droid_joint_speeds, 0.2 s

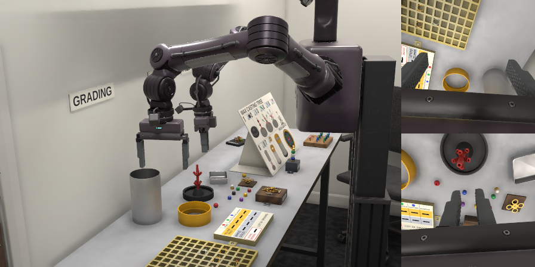R joints 106 19 -111 98 -70 16 -12, 455 -33 184, -6 5 -100, 1 -100 -5, 20. L joints 141 53 -148 95 -75 27 -150, 485 397 272, -1 0 -100, 100 0 -1, 110. Torso joints 822. Base. Camera 134 1566 696, 20 -94 -27, -98 -20 -2

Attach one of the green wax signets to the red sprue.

[0.28, 0.97, 0.26, 0.88, -0.09, 0.41, 0.07, 0.78, 0.01, -0.01, 0.00, -0.01, -0.02, 0.02, -0.01, 0.00, -0.009, 0.000, 0.000, 0.00]
